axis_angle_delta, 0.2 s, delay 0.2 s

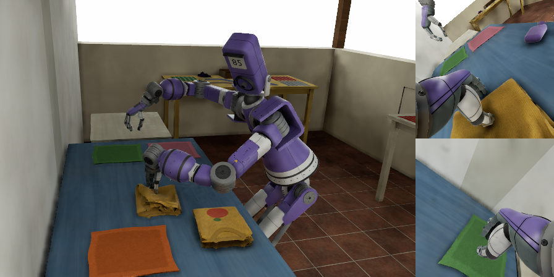R 583 -362 968, 0 0 -100, 100 -1 0, 24, tips 15 28 124, 21 66 126, 4 66 125, -13 67 122. L 537 46 820, 0 2 -100, 6 100 2, 50, tips 15 -14 124, 21 -79 125, 4 -79 126, -13 -80 122. Base. Camera 746 1501 1560, -27 -91 -32, -96 27 5

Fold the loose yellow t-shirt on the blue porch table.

right position: 0.0 0.0 0.0; thumb: 0.0 0.0 0.0; index: 0.0 0.0 -0.1; middle: 0.0 0.0 0.0; ring: 0.0 0.0 0.0
left position: 0.0 0.1 -0.6; gripper: 4.9; thumb: 0.0 -0.1 0.0; index: 0.0 0.1 0.0; middle: 0.0 0.1 0.0; ring: 0.0 0.1 0.0
